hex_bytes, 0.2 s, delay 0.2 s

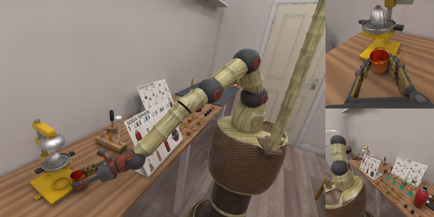R -317 593 567, -86 50 8, 8 -1 100, 54. Base. Camera 652, 3 39 92, 100 -7 0

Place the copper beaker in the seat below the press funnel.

8937FD90B800800800A14800800800
